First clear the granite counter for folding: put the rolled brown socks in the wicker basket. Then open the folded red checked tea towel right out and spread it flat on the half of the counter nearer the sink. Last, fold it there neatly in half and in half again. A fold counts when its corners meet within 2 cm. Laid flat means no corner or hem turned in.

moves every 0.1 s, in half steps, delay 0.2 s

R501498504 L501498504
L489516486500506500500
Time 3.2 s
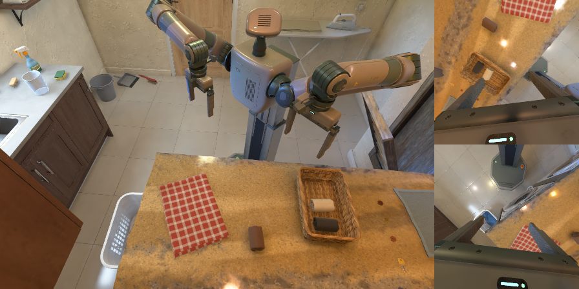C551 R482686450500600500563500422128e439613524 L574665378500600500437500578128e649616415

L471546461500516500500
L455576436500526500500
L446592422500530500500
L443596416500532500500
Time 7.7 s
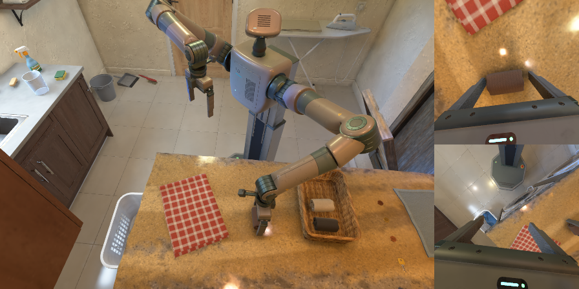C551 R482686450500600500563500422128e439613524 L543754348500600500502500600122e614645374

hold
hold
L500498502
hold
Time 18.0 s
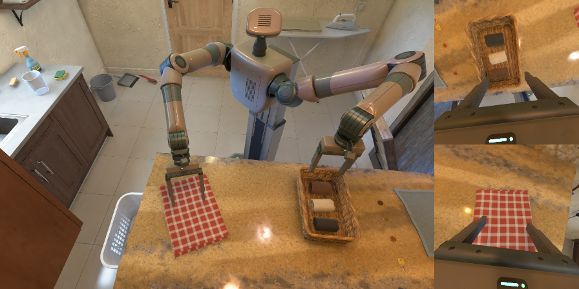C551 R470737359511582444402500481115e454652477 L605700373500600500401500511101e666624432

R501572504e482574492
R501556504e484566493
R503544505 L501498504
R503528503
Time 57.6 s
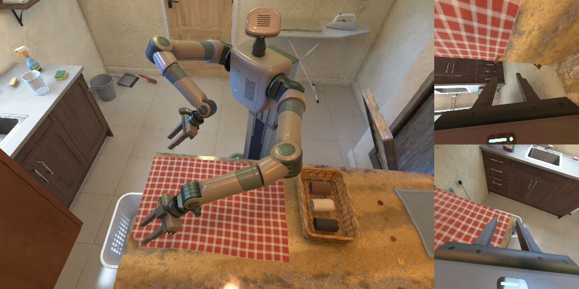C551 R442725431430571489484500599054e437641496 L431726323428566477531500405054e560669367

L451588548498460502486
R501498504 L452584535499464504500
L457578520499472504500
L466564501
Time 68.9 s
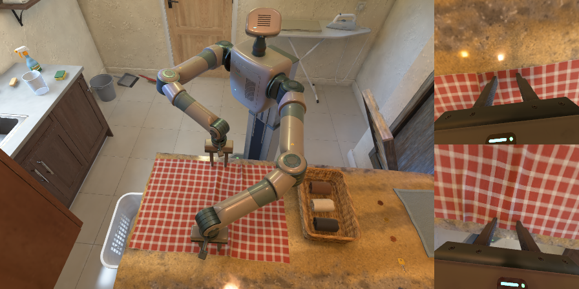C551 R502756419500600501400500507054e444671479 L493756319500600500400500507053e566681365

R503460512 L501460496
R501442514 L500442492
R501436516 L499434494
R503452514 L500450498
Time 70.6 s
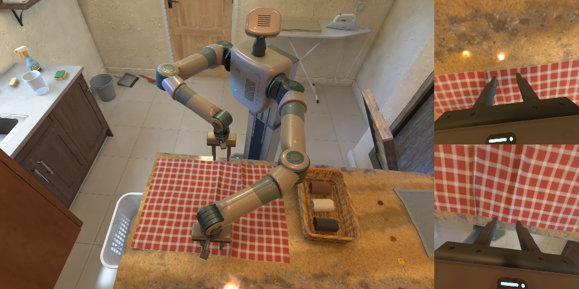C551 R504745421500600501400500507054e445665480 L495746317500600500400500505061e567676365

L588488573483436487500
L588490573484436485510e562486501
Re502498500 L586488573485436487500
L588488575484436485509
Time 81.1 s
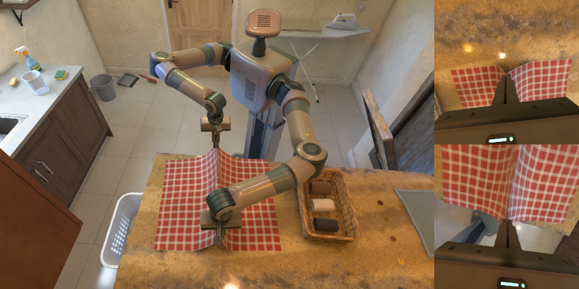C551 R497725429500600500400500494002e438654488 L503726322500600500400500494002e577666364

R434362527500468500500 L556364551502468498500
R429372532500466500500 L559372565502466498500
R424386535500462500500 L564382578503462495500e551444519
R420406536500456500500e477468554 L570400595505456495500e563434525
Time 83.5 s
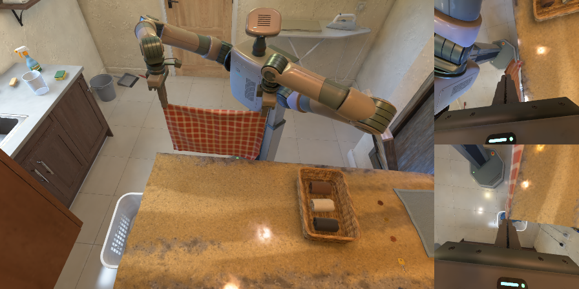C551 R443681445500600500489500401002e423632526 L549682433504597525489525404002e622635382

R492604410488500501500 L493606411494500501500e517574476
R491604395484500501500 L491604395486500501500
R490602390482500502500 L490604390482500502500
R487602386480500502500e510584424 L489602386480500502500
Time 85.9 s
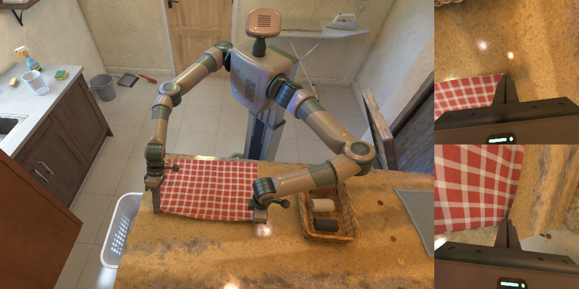C551 R433752356494584446492446416003e444688478 L540753345500600500490500401002e621671369

hold
R502498502 L498500500
hold
R500498502
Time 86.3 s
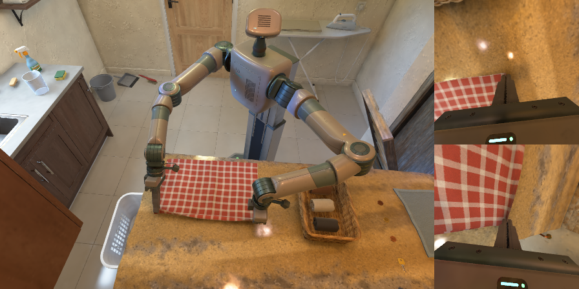C551 R433752356494584446492446416003e444688478 L540753345500600500490500401002e620671369

hold
hold
hold
R501490496496500499512 L501496494500500500523
R499484488492500500516 L498496482500500500528
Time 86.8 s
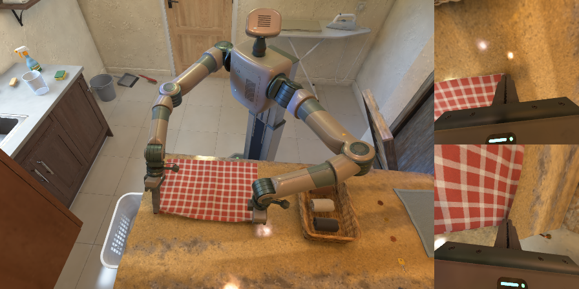C551 R433752356494584446492446416003e445689478 L539753345500600500490500401002e620671369

R499484476486500501500 L497500470
R497490468482500502500 L496504462
R497498466482500502500 L496508462
R497500470482500502500 L497506466
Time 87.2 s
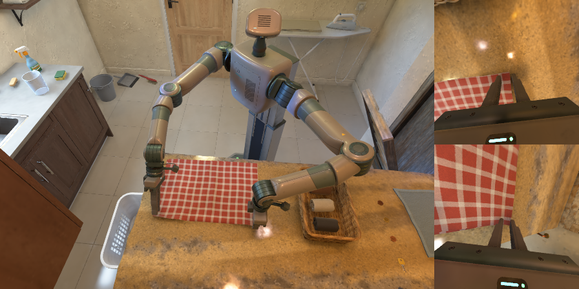C551 R433751354494582443492443418019e445689477 L539753342500600501490501401030e619671369

R498482480 L498486474
R500458490 L500458482
R502420500 L499422488
R506404511502502500505 L497402495498502500504e490466502
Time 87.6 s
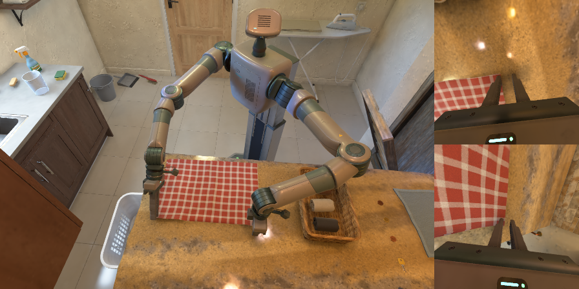C551 R432751348494577436492436424019e447691476 L539754336500600501490501401030e616671368

R524422534507516494500 L480420502498516500500
R542458560512530487506 L464454512498532500508
R557492584515544482500 L447486520500546498500
R569508598518552478505 L435502522500554498505
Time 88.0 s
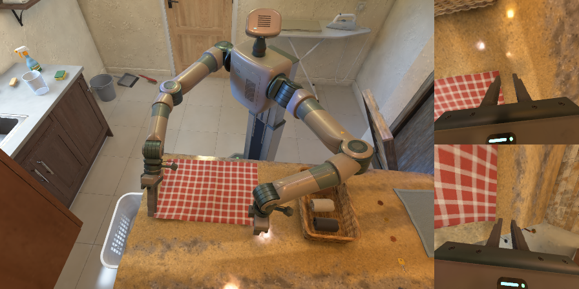C551 R433738348493577436490436424024e446684477 L538742334500600500488500401034e616667369

R576512604520558477500 L429506524500560500500
R579512610520560477506 L429506524500562500504
R584510611522560477500 L430506526500562502500
R584512611521560475506 L430506526500562502505
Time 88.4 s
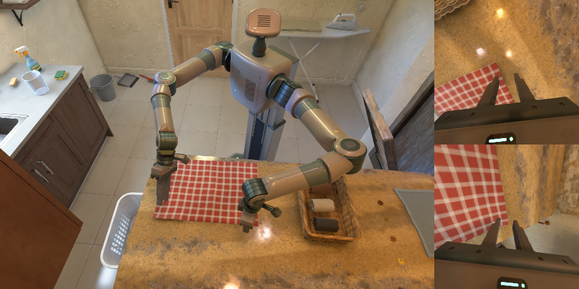C551 R445738364485584448460447426041e439673483 L527741337501600500457500410047e605664366

R584512611521560475500 L428506526500562500500e426494492
R584512611521560475506 L428506526500562500504e427492494
R584510611521560475500 L427506524500562500500e427494496
R586510610521560475506e509486496 L427506524500560502505e427498496
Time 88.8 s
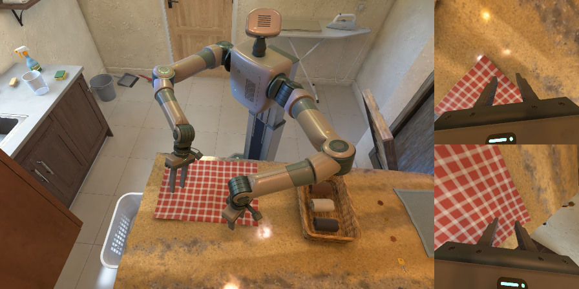C551 R457740378482590461434459437047e438669484 L517742340500600500432500427052e598664365

R588512610521560475500e509490494 L430506526500560500500
R590510609521558475505 L430506526500562500504
R590510609521558475500 L430506526498562500500
R592508609521560475506 L428506526498562502505
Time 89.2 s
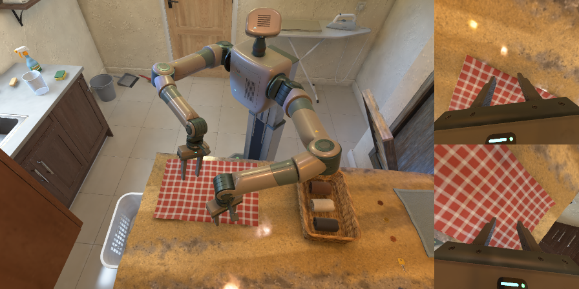C551 R470742395484596477412475460059e438666485 L505743344501600500411501455061e587662365

R592510609521560475500 L428506526500562502500
R592510609523560474500 L428504526500562502500
R575506588518548480500 L443504521500550500500
R547502555 L464502514
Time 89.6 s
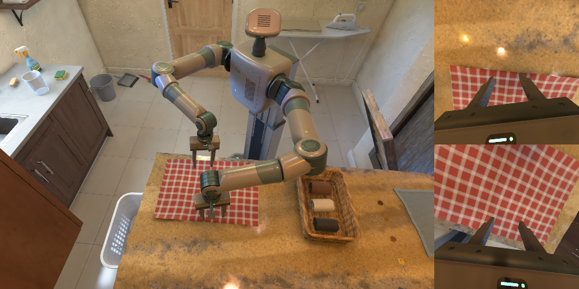C551 R486744414493599493401492493070e437666485 L492745348500600500400500492070e573664365

L485500507
R510500510503504497500
hold
R503498503
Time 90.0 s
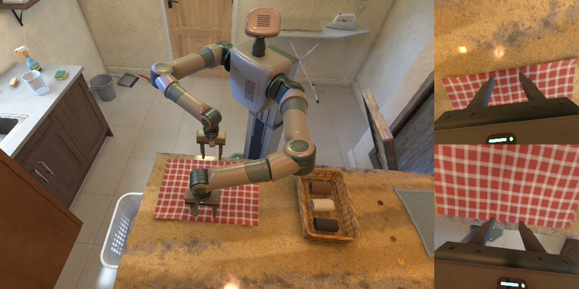C551 R493745423499600499400499510070e437667486 L486746350501600500400501510070e569664366

hold
hold
R499498504 L499496506
R499498504
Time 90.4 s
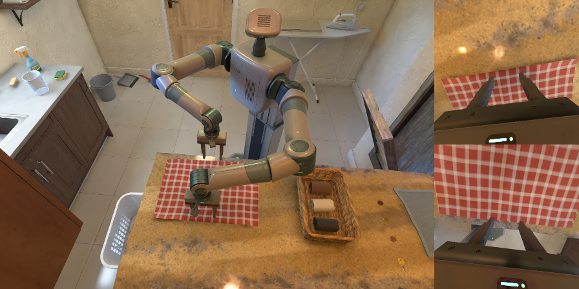C551 R494745423500600500401500510070e437668486 L486746350500600500400500510070e569664366

hold
hold
R497526497500498500500 L505524511
R495552489 L506552519500498500500e493520497
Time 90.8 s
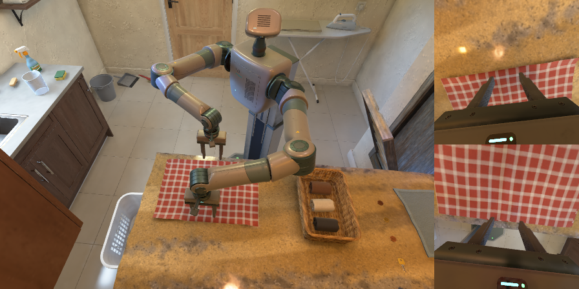C551 R493745423500600500401500510070e437668486 L486746350500600500400500510070e569664366

R495566489 L506566519
R498558492 L505558511
R500536498 L502536508
hold
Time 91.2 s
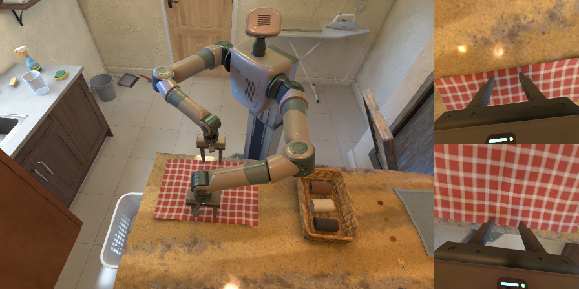C551 R493752421500600501400500509070e437672485 L487753352500600500400500509070e569666365

R501504504
hold
hold
R501502504500500500490 L503506503500500500490
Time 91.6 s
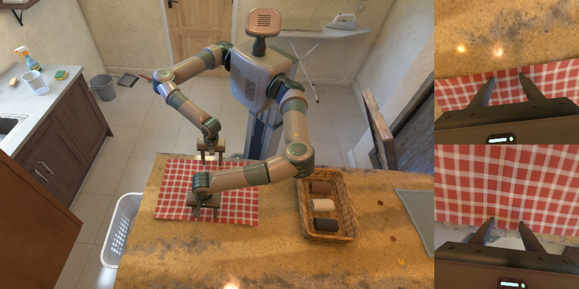C551 R493755421500600500400500509070e438674484 L487756352500600500400500509070e569668365

R499500506500500500490 L501506506500500500490
R500500508500500500490 L502506508500500500490
R500500508500500500490 L502506508500500498490
R500500508500500500490 L502506508500500500490
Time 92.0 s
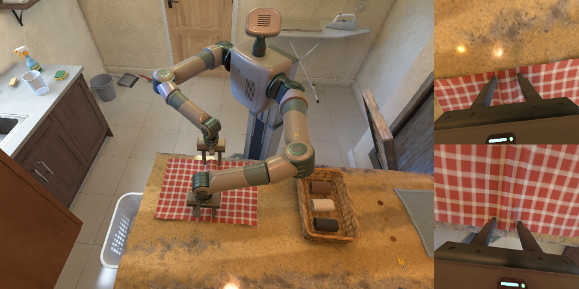C551 R493755421500600500400500509060e438674484 L487756352500600500400500509051e569668365

R500500508500498500490 L502506510500500500490
R500500508 L504506509502500500490
R500500508500500500490 L504506509502500500490
R500500508500500500490 L504506507502500498490
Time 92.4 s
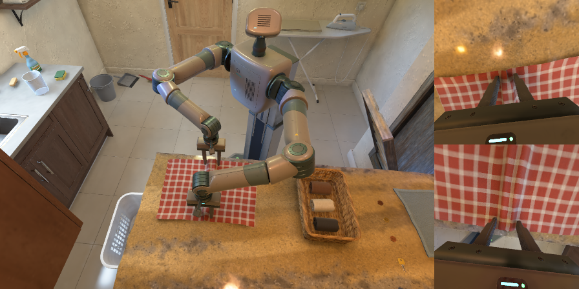C551 R493755422500600500400500509050e437674484 L487756353500600499400500509031e569668365

R500500508500500500490 L502506508500500498490
R500500508500500500490 L502506508500500498490
R500500508500500500490 L502506510500500500490
R500500508500500500490 L502506510500500500494
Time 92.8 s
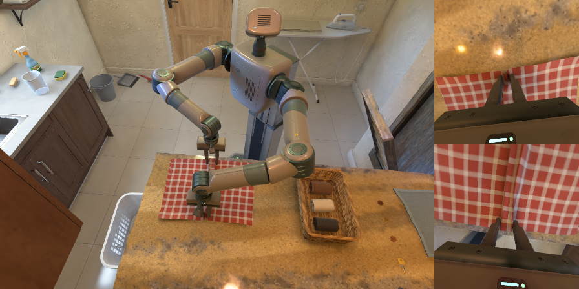C551 R493755423500600500400500509030e437674485 L487756354500600500400500509012e569668365

R500500508500500500490 L502506510500500500494
R500500508500500500490 L502506510
R500498508500500500492 L504502509
R502484508500500500495 L504488507
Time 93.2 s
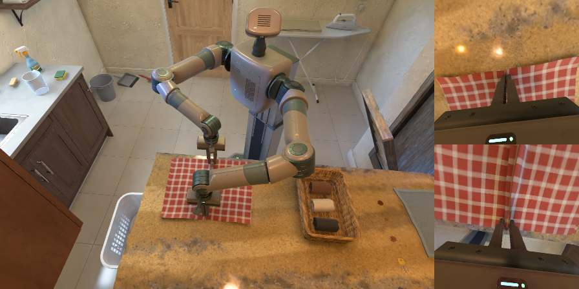C551 R493755423500600500400500509011e436674485 L487756355500600499400500509004e569668365

R501466506 L503472505
R501452504 L503456503
R501446504 L501446504
R501460506 L501458506
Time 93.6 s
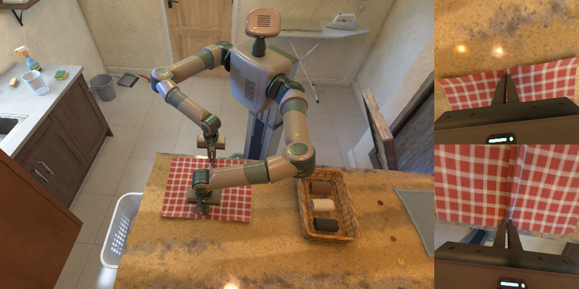C551 R493753424500600500400500509006e436673486 L487754355500600500400500509004e570667365

hold
hold
hold
hold
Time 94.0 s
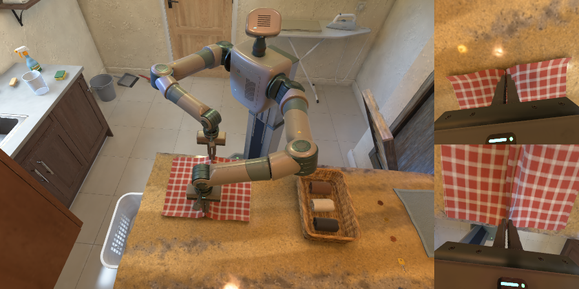C551 R493747424500600500400500509006e436669486 L487748356500600500400500509004e571664366

hold
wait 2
R501498504
L500498502
hold
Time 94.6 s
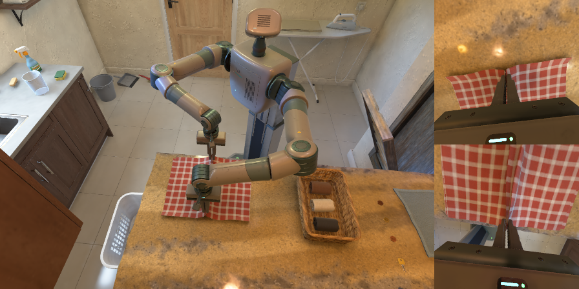C551 R493747424500600500400500509006e436669486 L487748355500600500400500509004e571664366

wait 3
R503504514 L501502514
R503512524 L503508524
R503522532 L503518532
R503528534 L503526534
R503532530 L503530530
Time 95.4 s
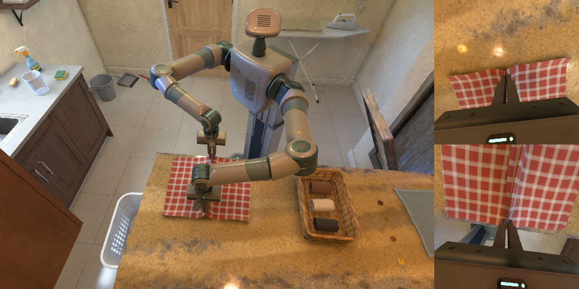C551 R493748425500600500400500509006e436669487 L487748356500600500400500509004e571665365

R503532524 L503532524
R502528518 L501524516
R503520512 L503516512e490506500
R500512510 L502508510e494498501
